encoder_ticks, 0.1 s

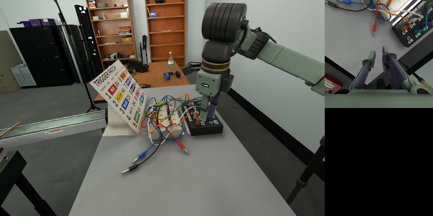R joints 29 111 -76 95 -75 109 93, 694 146 198, 6 -17 -98, -42 -90 13, 18. Torso joints 599. Base. Camera 721 558 447, 22 -84 -49, -97 -22 -6
2381,3309,1189,3131,1200,3292,3111,18,599,0,0,2048

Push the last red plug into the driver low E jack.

2315,3281,1093,2907,1263,3317,2992,18,600,0,0,2048
